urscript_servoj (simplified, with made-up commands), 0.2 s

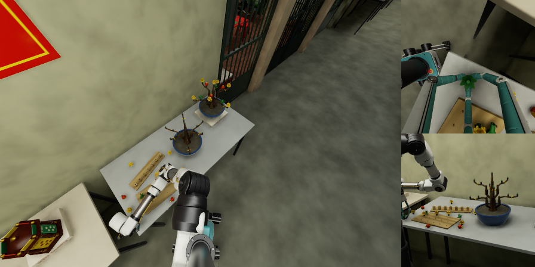R joints 31 24 -70 102 37 -91 113, 433 -34 15, 0 0 -100, 71 -70 0, 12, tips 0 -13 199, 10 6 199, -10 6 199. Torso joints 524. Base. Head -83 58. Camera -17 -75 1255, 6 -53 -85, -99 -12 0
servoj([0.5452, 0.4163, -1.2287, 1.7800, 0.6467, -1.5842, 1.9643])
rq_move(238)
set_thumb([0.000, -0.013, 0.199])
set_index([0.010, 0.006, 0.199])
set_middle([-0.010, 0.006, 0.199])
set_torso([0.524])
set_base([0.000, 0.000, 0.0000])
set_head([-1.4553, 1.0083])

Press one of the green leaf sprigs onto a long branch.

rq_move(255)
set_thumb([0.000, -0.003, 0.195])
set_index([-0.004, -0.002, 0.193])
set_middle([0.003, -0.002, 0.193])
set_head([-1.4536, 1.0083])
